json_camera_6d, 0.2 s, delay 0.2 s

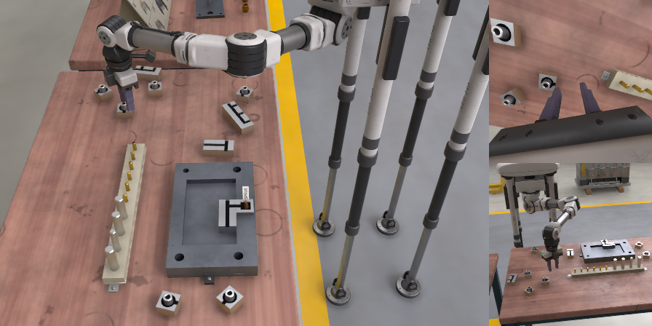R -328 -172 1549, 1 72 70, 52 59 -62, 36. Base. Camera 1895, -1 -72 -70
{"arm": {"position": [-0.328, -0.172, 1.549], "rotation": [0.855, -0.368, 0.365, 0.518, 0.594, -0.615], "gripper": 0.036}, "base": [0.000, 0.000, 0.000]}

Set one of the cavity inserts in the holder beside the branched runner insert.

{"arm": {"position": [-0.401, -0.236, 1.620], "rotation": [0.779, -0.440, 0.447, 0.627, 0.544, -0.558], "gripper": 0.036}, "base": [0.000, 0.000, 0.000]}
